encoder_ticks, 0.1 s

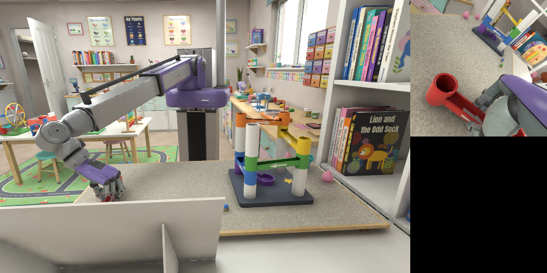R joints 13 77 314 33 -94 -119, 766 -66 56, 0 0 -100, -23 97 0, 19, tips 14 29 121, 24 62 123, 6 64 122, -8 30 74, -17 31 65. Torso joints 695. Base. Camera 1247 318 415, -94 -18 -30, -18 98 -2
2194,2925,314,2422,974,698,19,14,29,121,24,62,123,6,64,122,-8,30,74,-17,31,65,695,0,0,2048

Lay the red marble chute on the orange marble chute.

2193,2933,311,2422,968,703,4,18,53,112,22,47,119,6,53,118,-8,30,71,-16,30,61,695,0,0,2048
